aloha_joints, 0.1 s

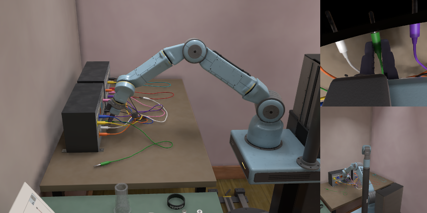R joints 14 51 14 76 -33 37 2, 756 -81 60, 41 -8 -91, -2 -100 8, 12. Torso joints 510. Base. Camera 613 1227 748, -6 -90 -43, -100 6 1
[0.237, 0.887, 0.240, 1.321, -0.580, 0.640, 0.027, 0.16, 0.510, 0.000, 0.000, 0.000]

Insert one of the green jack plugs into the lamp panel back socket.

[0.228, 0.932, 0.245, 1.226, -0.585, 0.696, -0.010, 0.00, 0.510, 0.000, 0.000, 0.000]
